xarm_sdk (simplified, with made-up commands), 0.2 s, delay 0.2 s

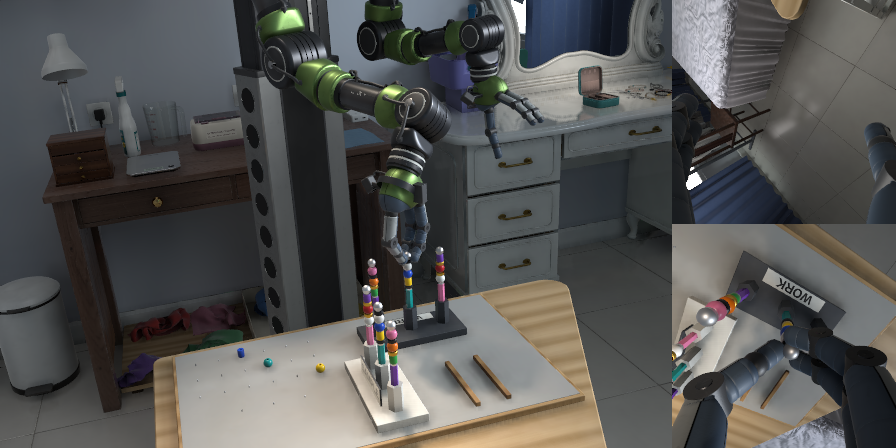R 604 -247 169, 0 0 -100, -23 97 0, 1, tips 0 -8 145, 12 8 146, -12 11 147. L 438 224 246, 66 0 -76, -75 6 -65, 126, tips 0 75 145, 12 -74 147, -12 -74 147. Base. Camera 1452 -957 670, -77 52 -37, 59 81 -9
right.set_servo_cartesian([603.8, -247.0, 169.4, -180.0, 0.0, -166.9])
right.set_gripper_position(4)
right.move_thumb(0.0, -8.0, 145.3)
right.move_index(11.5, 8.5, 145.6)
right.move_middle(-11.5, 10.8, 146.9)
left.set_servo_cartesian([437.8, 224.1, 246.1, -139.1, 1.9, -92.6])
left.set_gripper_position(850)
left.move_thumb(0.0, 75.2, 145.4)
left.move_index(11.5, -74.1, 146.5)
left.move_middle(-11.5, -74.1, 146.5)
base.move(0.0, 0.0, 0.0)

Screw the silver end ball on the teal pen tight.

right.set_servo_cartesian([602.5, -246.8, 169.5, -180.0, 0.0, -184.4])
right.set_gripper_position(0)
right.move_thumb(0.0, -2.9, 143.2)
right.move_index(11.5, 6.7, 145.1)
right.move_middle(-11.5, 5.0, 144.7)
left.set_servo_cartesian([437.8, 224.4, 246.0, -139.2, 1.9, -92.6])
